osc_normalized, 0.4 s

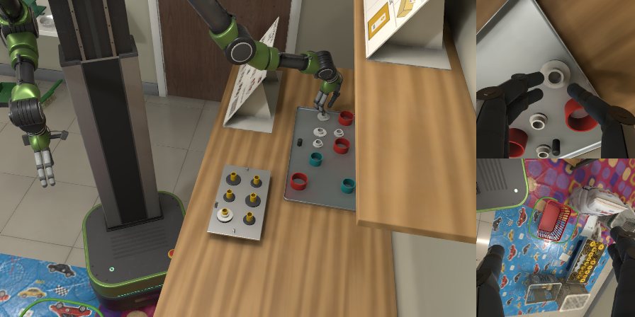R 173 -219 934, 34 0 -94, 94 0 34, 126, tips 0 -75 146, 12 74 147, -12 74 147. L 59 809 878, 0 -1 -100, -35 94 -1, 29, tips 0 23 145, 12 -22 146, -12 -23 146. Base. Camera 1272 18 2012, -66 23 -72, 31 95 3

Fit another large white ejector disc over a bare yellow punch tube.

[0.000, 0.000, 0.000, 0.000, 0.000, 0.000, -1.00, 0.000, 0.000, 0.000, 0.000, 0.000, 0.000, 0.000, 0.000, 0.000, -0.004, 0.002, -0.019, 0.000, 0.000, 0.000, 0.55, 0.000, 0.000, 0.000, 0.000, 0.000, 0.000, 0.000, 0.000, 0.000, 0.000, 0.000, 0.000]
